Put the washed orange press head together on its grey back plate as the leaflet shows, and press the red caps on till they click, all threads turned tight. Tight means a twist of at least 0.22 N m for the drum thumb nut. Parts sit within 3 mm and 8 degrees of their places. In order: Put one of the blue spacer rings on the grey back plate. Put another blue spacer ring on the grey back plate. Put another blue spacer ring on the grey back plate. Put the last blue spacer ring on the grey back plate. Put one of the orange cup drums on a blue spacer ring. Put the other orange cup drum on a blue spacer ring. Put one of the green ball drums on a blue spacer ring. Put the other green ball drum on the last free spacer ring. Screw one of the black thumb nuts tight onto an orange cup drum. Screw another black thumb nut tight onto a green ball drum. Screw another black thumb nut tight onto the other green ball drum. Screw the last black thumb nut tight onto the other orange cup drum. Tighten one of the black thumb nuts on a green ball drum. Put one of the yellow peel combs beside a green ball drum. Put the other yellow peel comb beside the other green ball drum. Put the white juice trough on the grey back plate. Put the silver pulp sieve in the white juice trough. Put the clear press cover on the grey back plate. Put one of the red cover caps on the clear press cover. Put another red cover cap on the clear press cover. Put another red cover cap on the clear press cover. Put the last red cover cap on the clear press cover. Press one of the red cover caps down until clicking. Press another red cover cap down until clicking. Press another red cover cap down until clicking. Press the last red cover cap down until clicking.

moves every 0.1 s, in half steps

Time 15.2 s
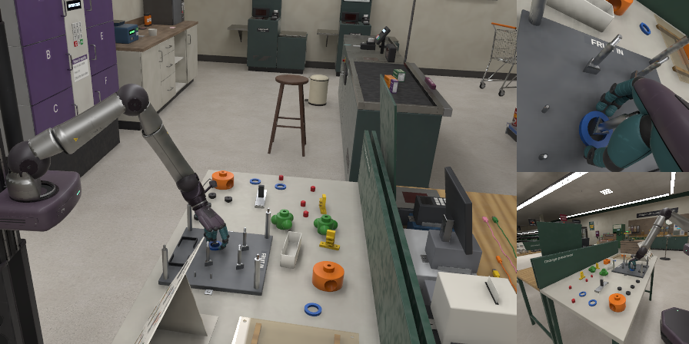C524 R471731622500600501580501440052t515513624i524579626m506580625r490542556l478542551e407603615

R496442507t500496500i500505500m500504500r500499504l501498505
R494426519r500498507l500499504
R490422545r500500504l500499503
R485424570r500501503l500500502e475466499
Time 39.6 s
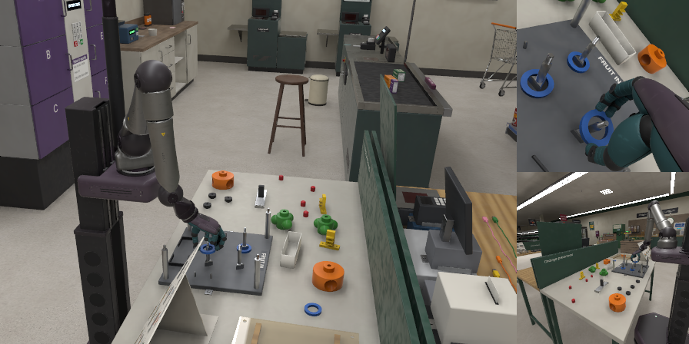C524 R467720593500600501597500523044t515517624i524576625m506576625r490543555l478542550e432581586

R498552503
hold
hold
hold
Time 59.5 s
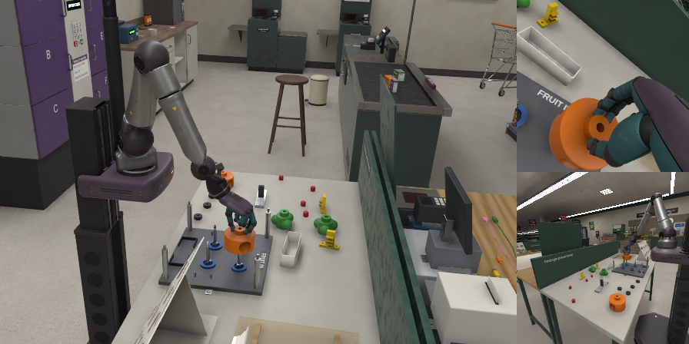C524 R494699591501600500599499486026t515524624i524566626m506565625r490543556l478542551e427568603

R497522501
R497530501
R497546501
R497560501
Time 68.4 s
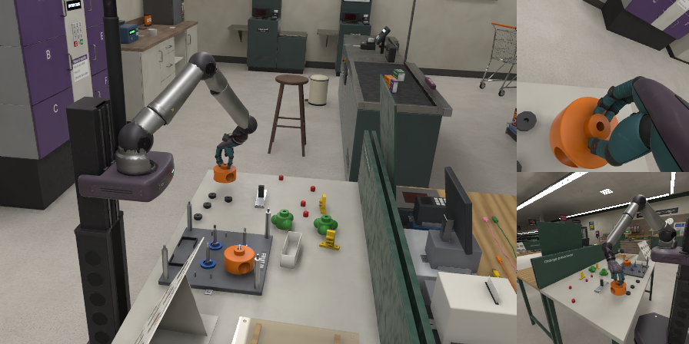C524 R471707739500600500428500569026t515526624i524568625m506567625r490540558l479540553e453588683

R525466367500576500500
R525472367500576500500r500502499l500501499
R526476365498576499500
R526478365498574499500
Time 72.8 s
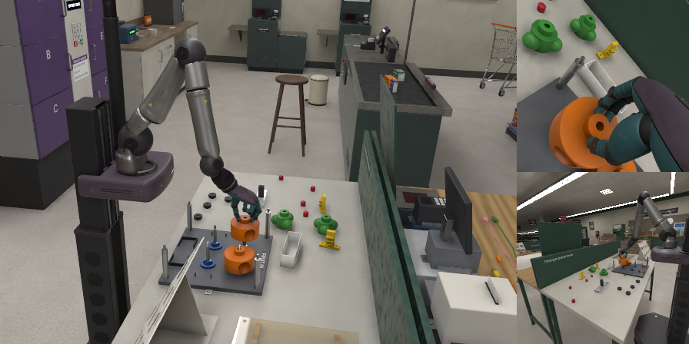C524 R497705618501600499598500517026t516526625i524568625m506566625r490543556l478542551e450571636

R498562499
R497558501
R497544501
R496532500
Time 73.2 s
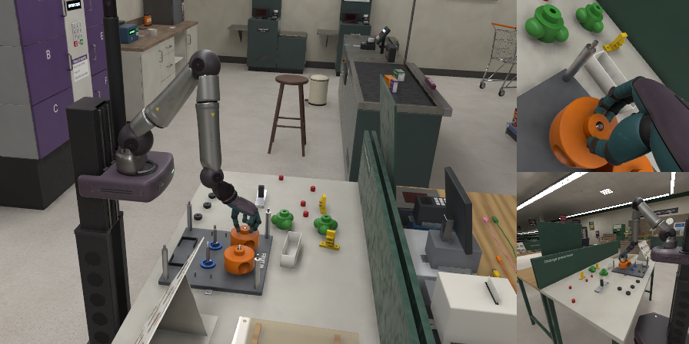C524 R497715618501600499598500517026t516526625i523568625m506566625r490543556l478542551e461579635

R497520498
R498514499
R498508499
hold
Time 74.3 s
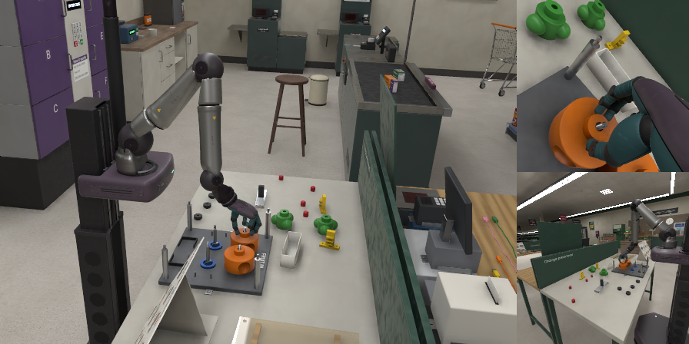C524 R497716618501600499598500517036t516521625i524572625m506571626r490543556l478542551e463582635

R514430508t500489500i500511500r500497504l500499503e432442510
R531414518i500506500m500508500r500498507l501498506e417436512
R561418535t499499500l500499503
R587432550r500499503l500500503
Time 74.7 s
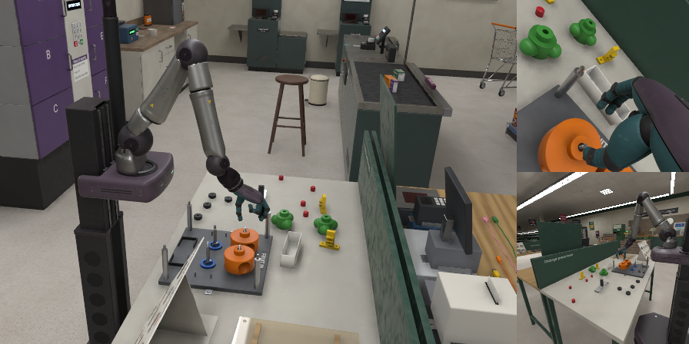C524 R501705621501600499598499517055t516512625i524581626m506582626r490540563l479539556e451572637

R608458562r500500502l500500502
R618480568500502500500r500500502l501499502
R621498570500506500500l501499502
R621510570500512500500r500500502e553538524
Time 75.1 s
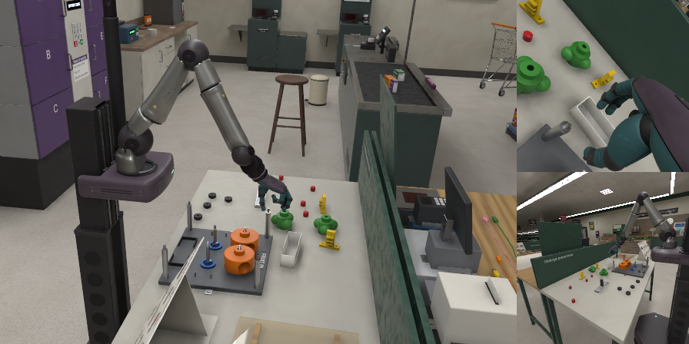C524 R524700633500600499599500516054t515512625i524581626m506582626r490540565l479539559e452572639

R620520569501530498500
R620526569501550498500
R619530570501564498500
R619532570501568498500
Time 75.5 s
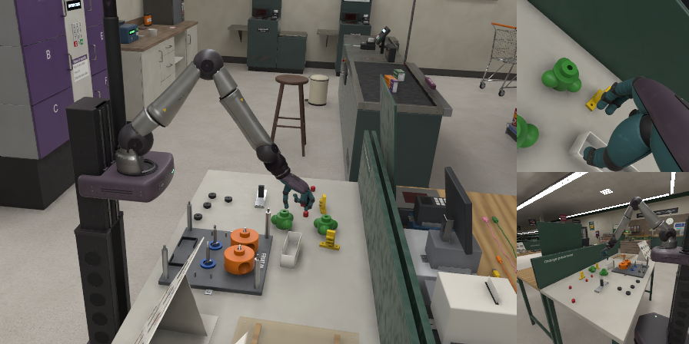C524 R545705645500600499599500488054t515512625i524581626m506582626r490540566l479539559e462581649

R617532569501570498500e559590587
R616534567501570498500
R608536562500564500500
R595538555500554500500
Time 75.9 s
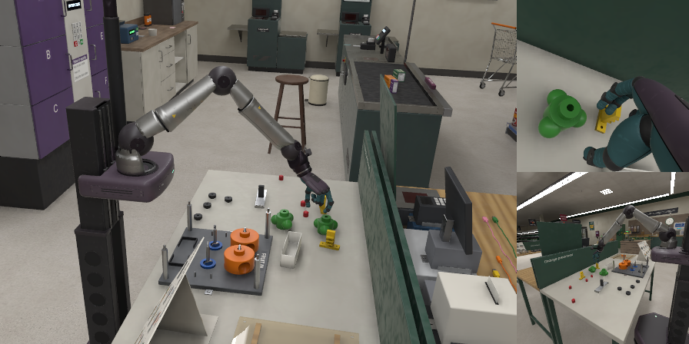C524 R564711656499600500587501450054t515512625i524581626m506582626r490540566l479539559e472597661

R568540541500536500500
R544538528501520498500
R521526512
R508512502
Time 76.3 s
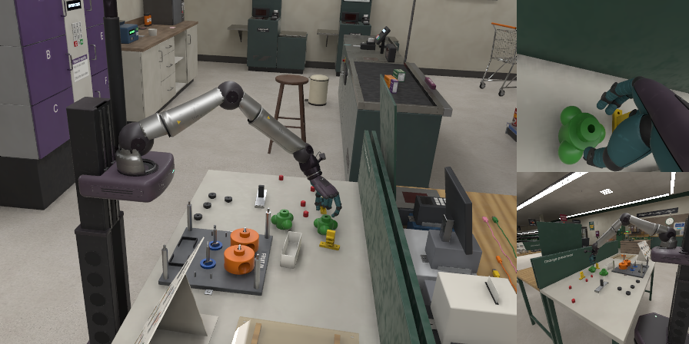C524 R572717661499600500580501440054t515512625i524581626m506582626r490540566l479539559e478610665

hold
R498500499
hold
hold
R498512496t500505500i500495500m500495500
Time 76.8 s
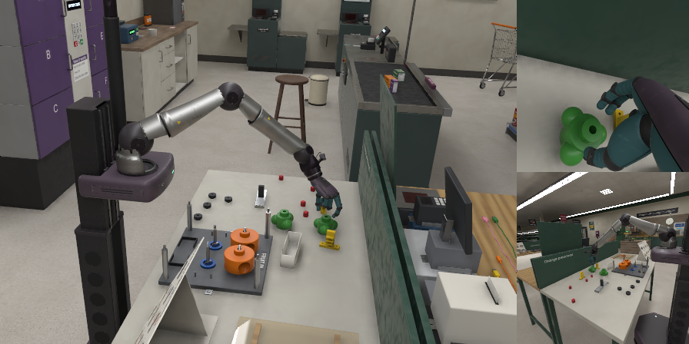C524 R573717661500600500580500440054t515512625i524581626m506582626r490540566l479539559e479611666

R498526496
R498536496i500495500m500494500
R498532499t500504500i500495500m500494500
R498522499t500505500i500494500m500494500
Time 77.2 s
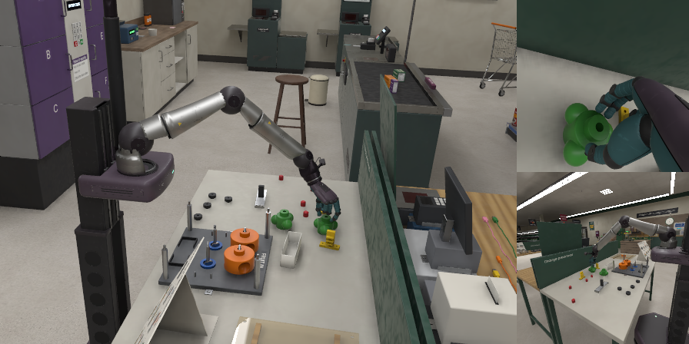C524 R573723661500600500580500440041t515518625i524574626m506574626r490540566l479539559e480615666

R498510499i500495500m500494500
Rt500505500i500494500m500494500
R497500498t500506500i500494500m500494500
Rt500506500i500494500m500499500
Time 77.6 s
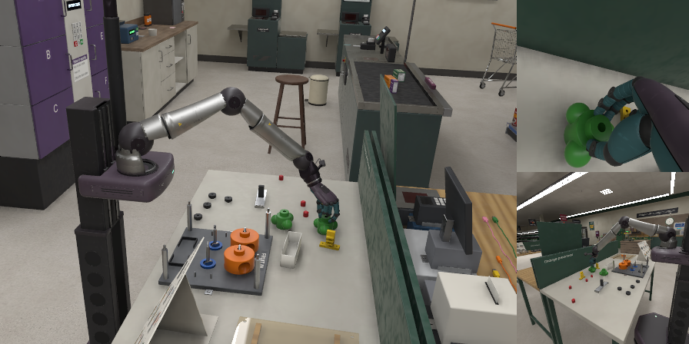C524 R573724661500600500580500440031t515522625i524568626m506568626r490540566l479539559e480616667

R497500498t500502499i500499499m500498499
Rt501512497i499495498m500494497r500500499l500500499
Rt502521494i499490497m500489496r500500497l500500498
Rt502528491i498487496m499486495l501500497
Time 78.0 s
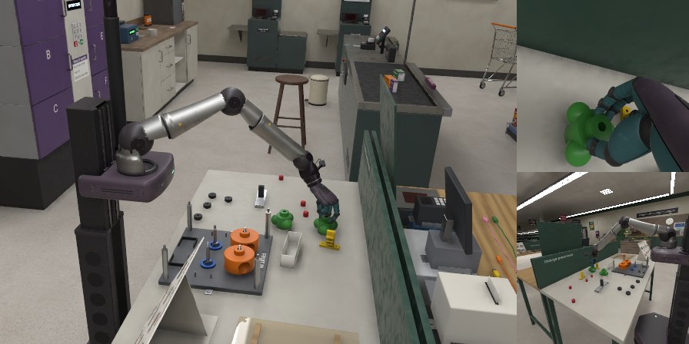C524 R573724661500600500580500440028t516525624i524567625m506568625r490540564l479539558e480616667

Ri498487496r500500497
Rt502526492r500500497l501501497
Rr500500497
R498498496r500500497l500500498
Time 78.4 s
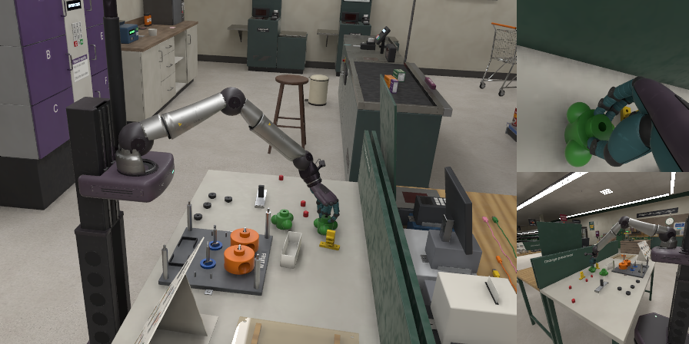C524 R573724661500600500580500440027t515525624i523567625m505567625r490540561l479540555e480616667

Rr500500497l500500498
hold
hold
R497480498r499501498l500501498
R495462497
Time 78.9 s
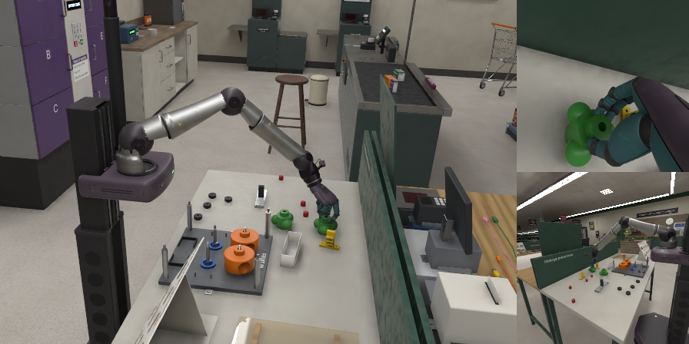C524 R573724661500600500580501440027t515525624i523567625m505567625r490540558l479540553e480616667

R492434493
R487414483t502526492r500501499l500501499
R471402463
R453400441
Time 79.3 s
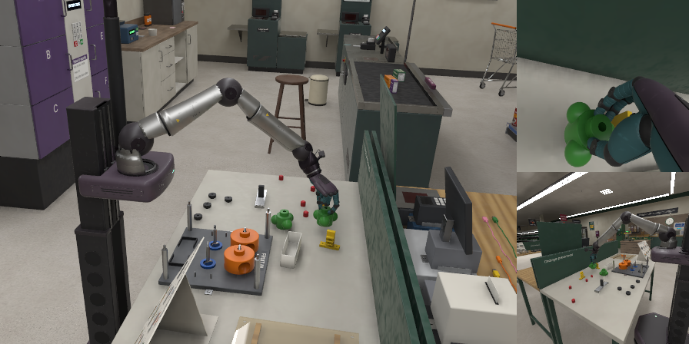C524 R571712659500600500580500440027t515525624i523567625m505567625r490541557l478541551e476606665

R434414418r500502499
R420432406
R412454396e451422461
R409470393e455434462
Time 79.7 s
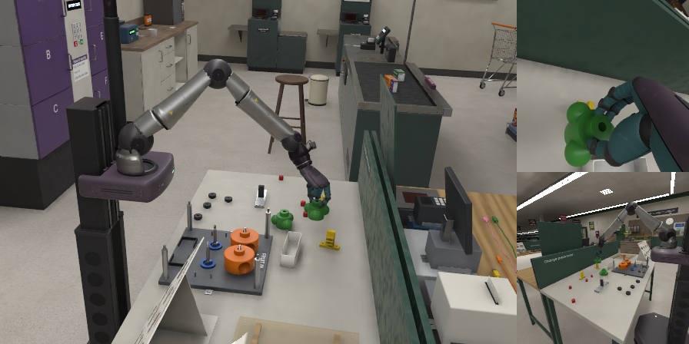C524 R559699644500600500580500440027t515525624i523567625m505567625r490543556l478541551e467589659

R406480391e458444464
R402486393e458450469
R396488399500494500500e457452471
R392490403500482500500e455454465
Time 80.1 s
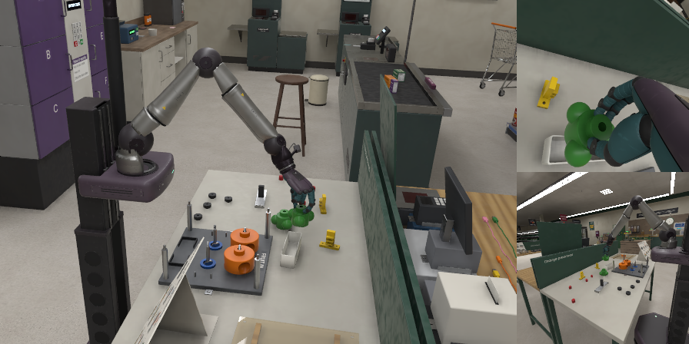C524 R543697626500600500581500441027t515525624i523567625m505567625r490543556l478541551e460580654

R388490410499456502500
R383490415499430502500e448450398
R378488423500412500500e440452371
R372490434500404500500t501526492e440462376
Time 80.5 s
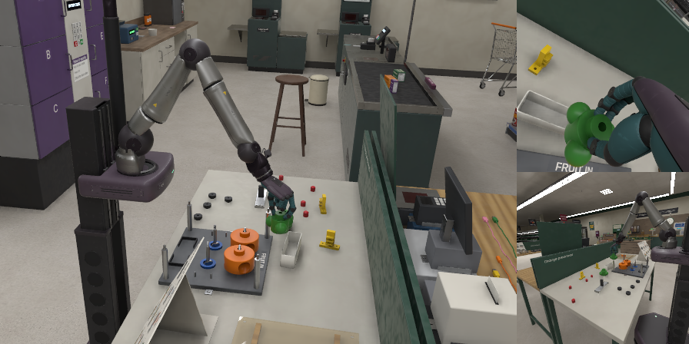C524 R523695611500600499596500471027t515525624i523567625m505567625r490543556l478541551e451572640

R366490444500402500500
R364490452502402501500
R361492457502402501500
R360492459502404501500
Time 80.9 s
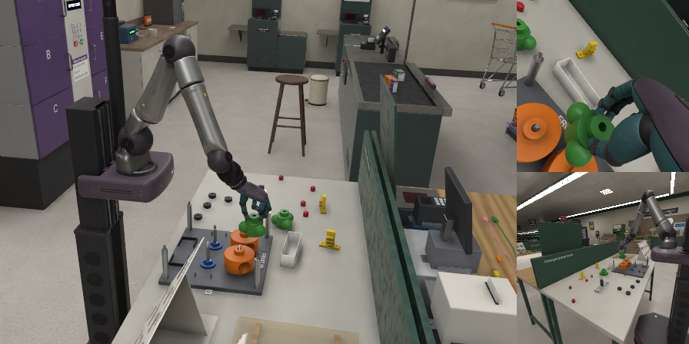C524 R501693603500600499596500527027t514525624i523567625m505567625r490543556l478541551e442568625

R359494461501404503500
R363494461501406503500
R375498465501420503500
R392502468502440501500
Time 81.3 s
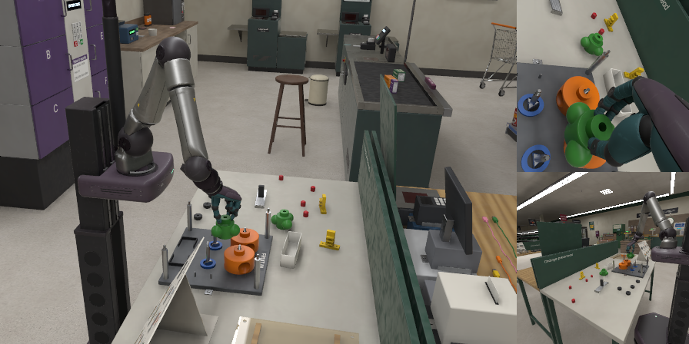C524 R478693597500600500568500573027t514525624i523567625m505567625r490543556l478541551e440568618

R422512476502464501500
R450520483
R477518492499494502500
R490510497
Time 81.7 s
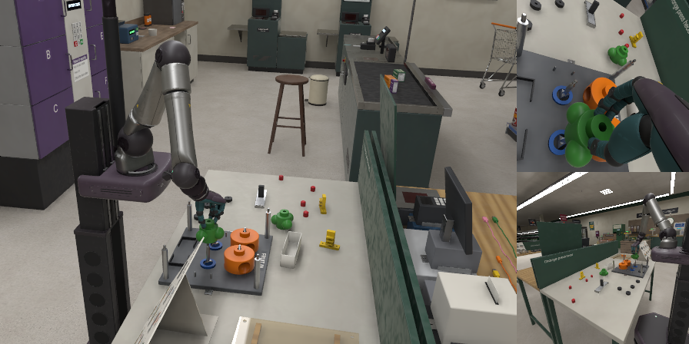C524 R467695594500600500556500583027t514525624i523567625m505567625r490543556l478541551e441570613

hold
hold
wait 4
R499500502
hold
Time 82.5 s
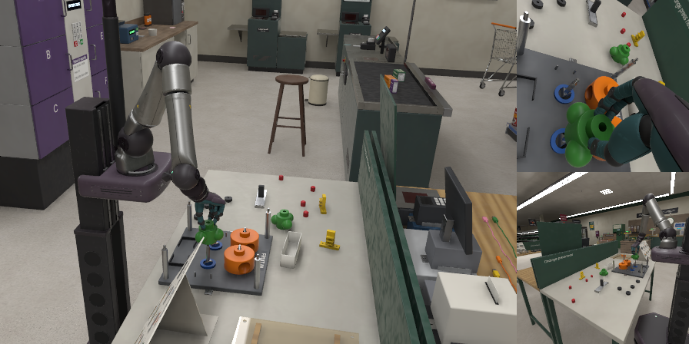C524 R467696594500600500556500583027t514525624i523567625m505567625r490543556l478541551e441570613

hold
hold
R496502500499498497500
R495506501
R495512501
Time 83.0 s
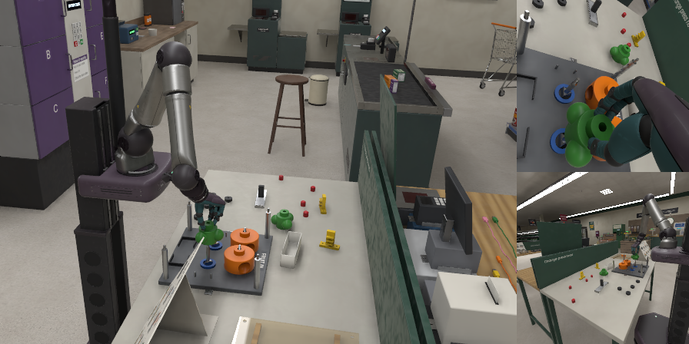C524 R467697594500600500555500583027t514525624i523567625m505567625r490543556l478541551e441570613

R497514501
R497516501
R497518501
R497522501
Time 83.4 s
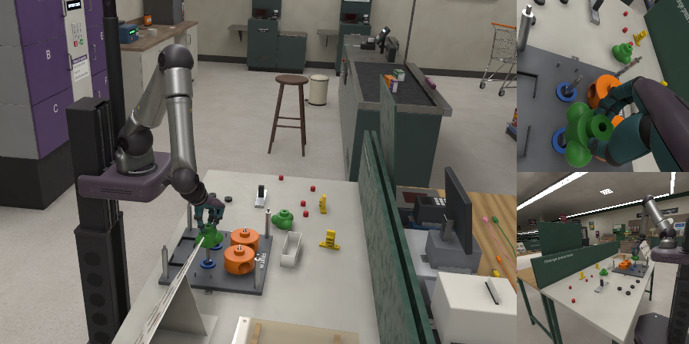C524 R467700594501600500555500583027t514525624i523567625m505567625r490543556l478541551e443572611

R497530501
R497546501
R498560499
R497564501
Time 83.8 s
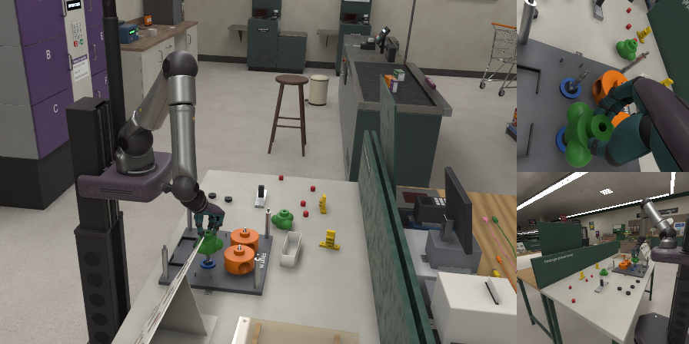C524 R467705594501600500555500583027t514525624i523567625m505567625r490543556l478541551e447577607

R497560501
R497546501
R497532501
R497520501
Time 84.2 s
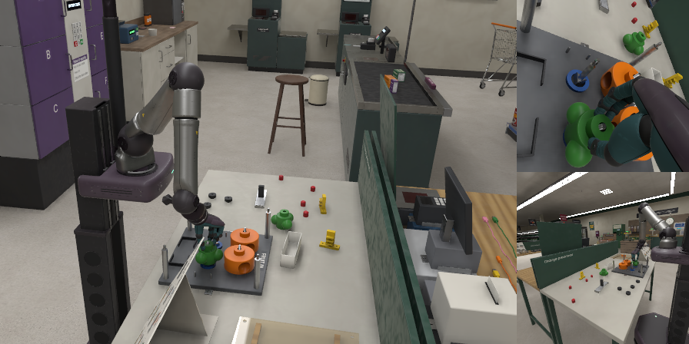C524 R467716594501600500555500583027t514525624i523567625m505567625r490543556l478541551e452583601

R499514502
R499508502
hold
hold
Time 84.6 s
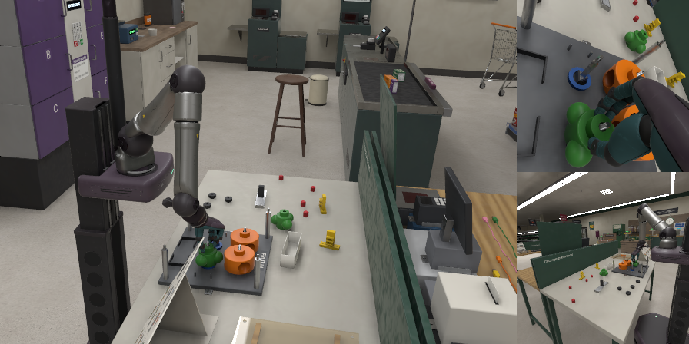C524 R467718594501600500555500583027t514525624i523567625m505567625r490543556l478541551e453584600

Rt502519495i499490498m500490497
R498500499500498500500t500507499i500497499m500496499
Rt500499500i500501500m500501500
R497496501500500500500t500497500i500503500m500503500
R499482502t500495500i500505500m500505500
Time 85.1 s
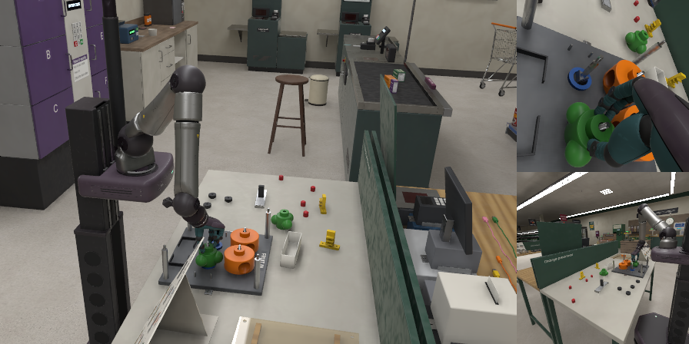C524 R467718594500600500555500584031t515523625i524569625m505569626r490543556l478541551e453584600

R501462505t500487500i500515500m500514500r500498504l500500503
R512442519t500489500i500512500m501512500r500499504l500499503e470454540
R526432536t500494500i500507500m501507500r500498507l501498506
R548434557i500501500l500499504
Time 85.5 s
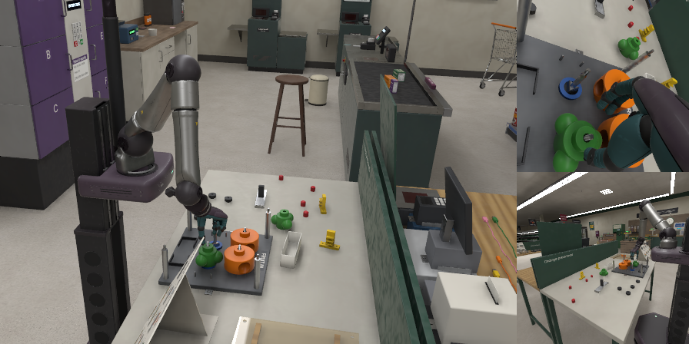C524 R470708597501600499555500583055t514512625i524581625m506582626r490541562l479540556e449578606

R565442576t501501500r500500504l500500503
R576456589r500500502l500500502
R581466597r500500502
R584476599
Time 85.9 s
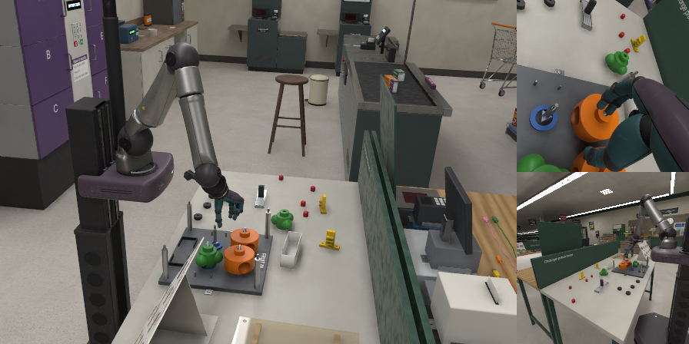C524 R481702610500600499555500583054t515512625i524581625m506581626r490541565l478540558e447572618

R584482599r500500501l500500501
R585490602501504498500r500500501
R583494601501508498500
R584496599501520498500
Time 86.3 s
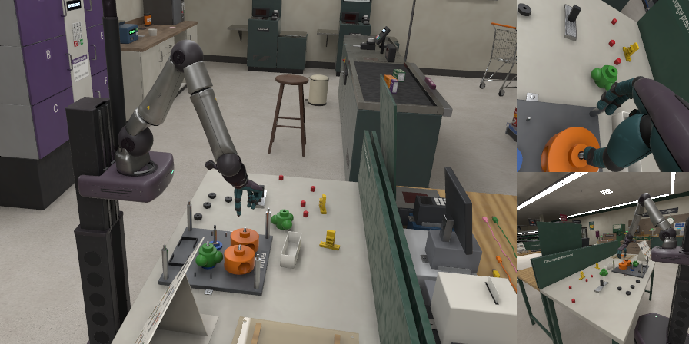C524 R498699629500600500557500582054t515512625i524581625m506581626r490541566l478540559e449571627

R584500599500530500500
R584502599500536500500
R583506601500540500500
R584510599501540498500
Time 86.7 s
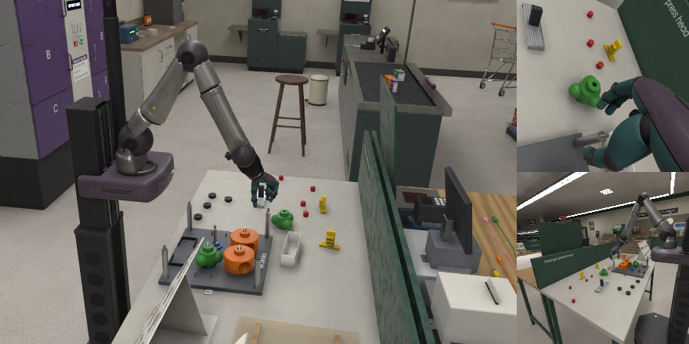C524 R513700646499600499573501568054t515512625i524581625m506581626r490541566l478540559e452572635

R584516599501542498500
R582526595501540498500
R579536591501540498500
R566552577501536498500l501499501
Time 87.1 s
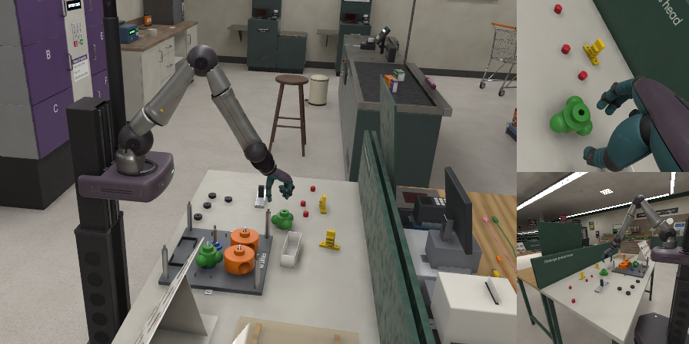C524 R527705662500600500587500549054t515512625i524581625m506581626r490541566l478540559e458577642

R551562559498530499500
R531564534498518499500
R517556514
R505536503
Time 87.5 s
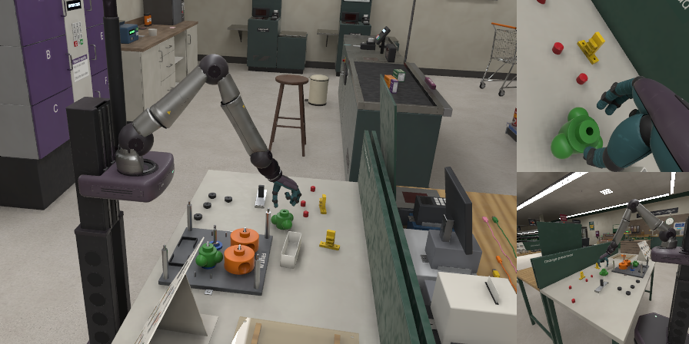C524 R533716669499600500592501540054t515512625i524581625m506581626r490540566l479539560e466586653

R501518498
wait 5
R497498498
hold
hold
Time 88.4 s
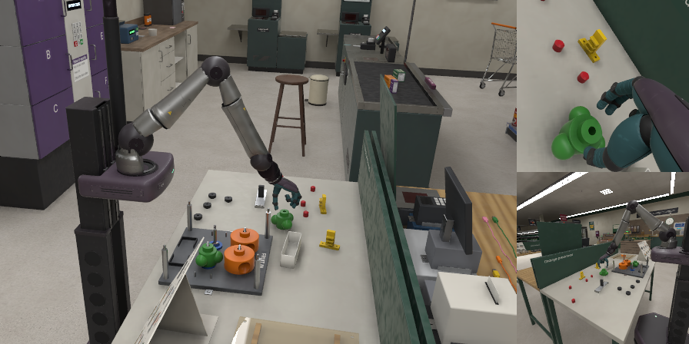C524 R533717669500600500592500540054t515512625i524581625m506581626r490540566l479539560e467588656

R497512498t500505500i500495500m500494500
R498526496
R498536496i500495500m500494500
R499532497t500504500i500495500m500494500
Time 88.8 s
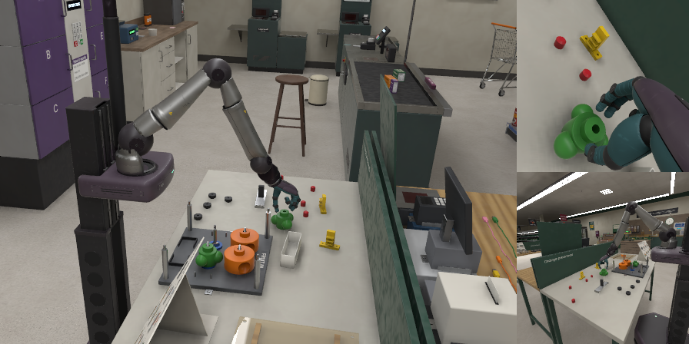C524 R533720669500600500592500540045t515516625i524577625m506576626r490540566l479539560e469591658

R499522497t500504500i500495500m500494500
R498512499t500504500i500495500m500494500
Rt500505500i500495500m500494500
Rt500505500i500495500m500494500
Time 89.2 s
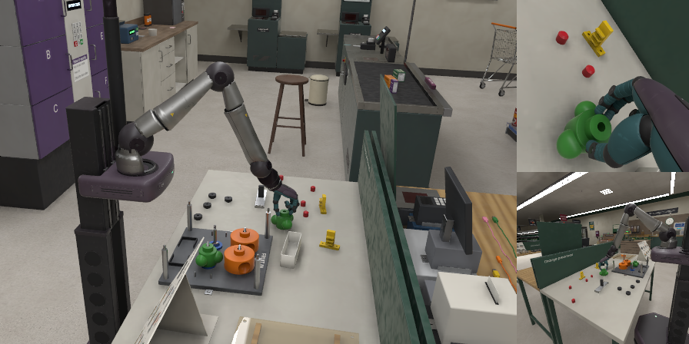C524 R533724669500600500592500540034t515521625i524571625m506569626r490540566l479539560e470593659

Rt500505500i500495500m500499500
Rt499500499i500495500
Rt499502499i500499500m500498499
Rt500512498i499496499m500493498r500500499l500501499
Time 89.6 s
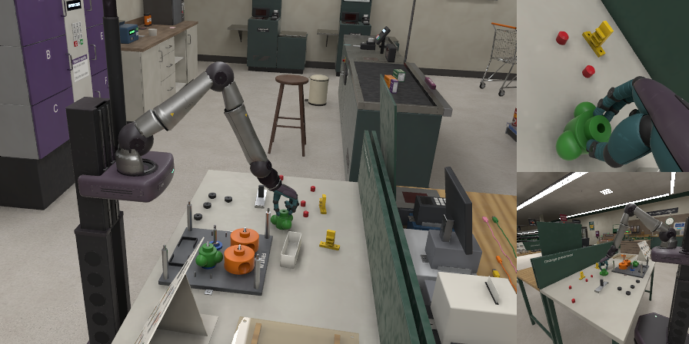C524 R533724669500600500592500540030t515522625i524566626m506568626r490540566l479539560e470593659

Rt502522495i499492497m500489496r500500497l500500497
Rt503525493i499490497m499488496l501500497
R497490498t502524493m499488495r500500497l501500497
R495476497t502524493i498489497m499487495r500500497l501501497
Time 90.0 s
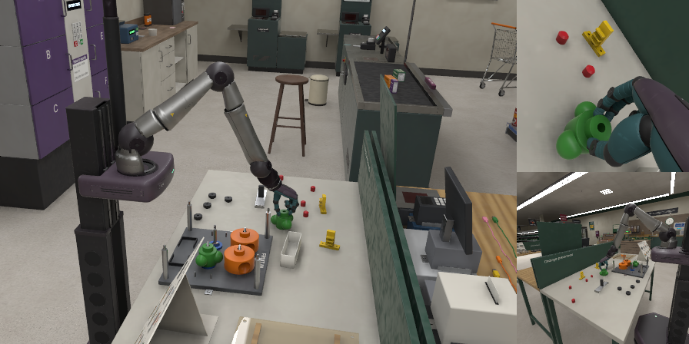C524 R533724669500600499592500540026t516525624i524566625m506566626r490540563l479539557e470593659

R480462495500498500500t502524493
R455452490501492498500t502526491i498488496m500486494r500500497l500500498
R423450486500478500500r500500497l500500498e458446476
R398452481500464500500l500500498e454442467
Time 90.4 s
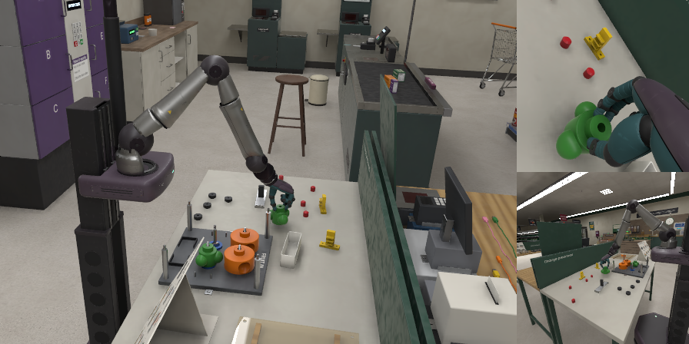C524 R527717668500600500590500544026t516525624i524565625m506566625r491540560l479540554e465586657

R380454475502454501500t502526492r500501497l500501498e451442456
R372456470502448501500
R369456464502446501500
R372456454499444502500r499501499l500501499
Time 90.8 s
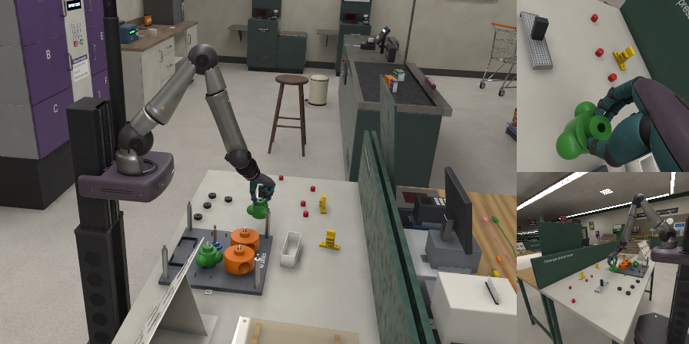C524 R507710663501600500574500567026t516524624i524565625m507566625r491541557l479541552e456576650

R381456439499444502500
R390456423501444503500
R402458409501444503500r500502499
R412458396501444503500
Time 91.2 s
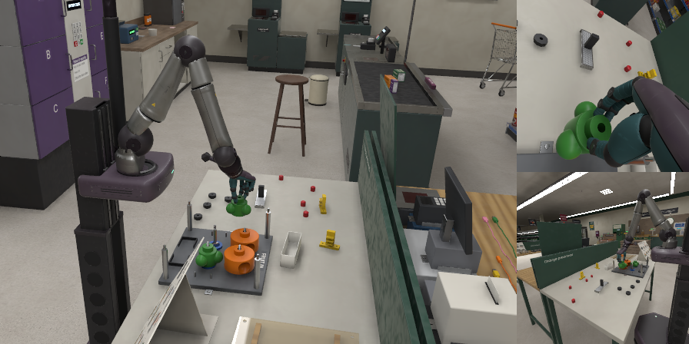C524 R488702652501600500549500587026t516524624i524565625m507566625r490542556l478541551e448570642

R424458387499446502500
R432460381499446502500
R440466383499452502500
R446472393501462503500
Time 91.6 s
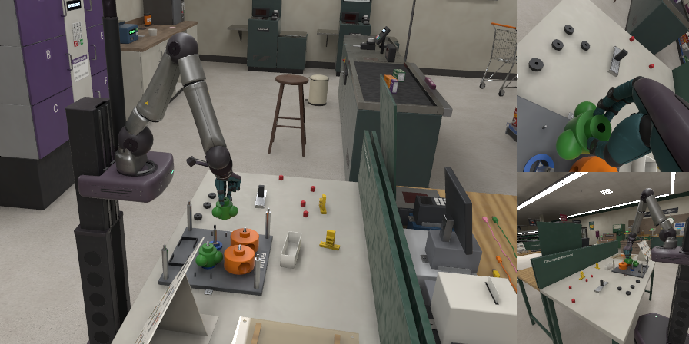C524 R476696634501600500519500598026t516524624i524565625m507566625r490543556l478541551e444567635

R458486416501476503500
R471504442
R484514468499494502500
R491512483
